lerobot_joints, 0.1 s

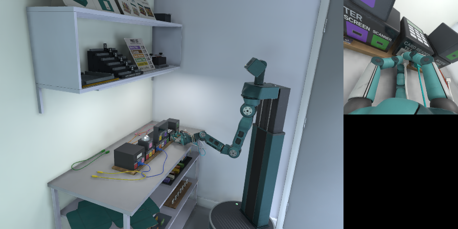R joints 44 4 107 46 -47 53, 498 -353 880, 59 -77 -23, -78 -62 6, 2, tips 0 -2 147, 13 8 152, -10 6 152. Torso joints 576. Base. Camera 1141 1410 1671, -32 -90 -30, -95 32 4
{"j1.pos": 44.2, "j2.pos": 4.5, "j3.pos": 107.2, "j4.pos": 46.4, "j5.pos": -47.1, "j6.pos": 52.8, "grip.pos": 2, "thumb_x.pos": 0.0, "thumb_y.pos": -1.9, "thumb_z.pos": 146.8, "index_x.pos": 13.0, "index_y.pos": 7.5, "index_z.pos": 152.0, "middle_x.pos": -9.8, "middle_y.pos": 5.7, "middle_z.pos": 151.5, "t1.pos": 575.7, "forward.pos": 0.0, "left.pos": 0.0, "turn_left.pos": 0.0}

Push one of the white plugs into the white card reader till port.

{"j1.pos": 44.6, "j2.pos": 6.1, "j3.pos": 104.7, "j4.pos": 47.3, "j5.pos": -47.2, "j6.pos": 52.1, "grip.pos": 19, "thumb_x.pos": 0.0, "thumb_y.pos": 13.2, "thumb_z.pos": 134.9, "index_x.pos": -21.8, "index_y.pos": -12.4, "index_z.pos": 123.4, "middle_x.pos": 23.9, "middle_y.pos": -14.2, "middle_z.pos": 121.8, "t1.pos": 575.5, "forward.pos": 0.1, "left.pos": 0.0, "turn_left.pos": 0.0}
